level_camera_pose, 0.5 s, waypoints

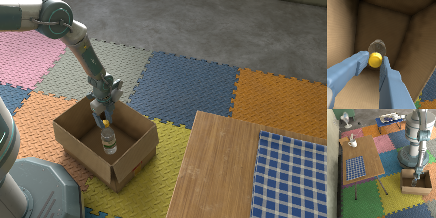R -230 1070 877, 0 100 1, 66 0 75, 30. Camera 1321, 1 75 66, 100 -2 0
R443767469500600501566500575030

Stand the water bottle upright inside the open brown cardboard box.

R442768469500600500566500575000
